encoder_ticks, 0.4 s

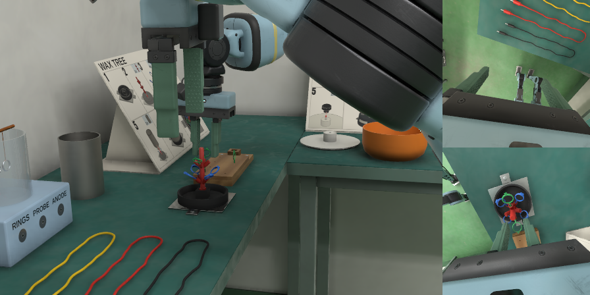R joints 144 49 -107 98 102 -85 -34, 547 -277 103, 4 1 -100, 99 -15 4, 30. L joints 161 48 -95 100 119 -108 55, 459 259 292, 0 0 -100, 0 -100 0, 110. Torso joints 310. Base. Camera 309 859 416, 17 -95 -26, -98 -17 -2
3685,2602,832,3163,3207,1078,1656,30,3878,2599,970,3185,3407,817,2677,110,310,0,0,2048

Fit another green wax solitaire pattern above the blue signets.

3686,2602,834,3163,3208,1075,1653,31,3878,2599,970,3185,3407,817,2677,110,310,0,0,2048
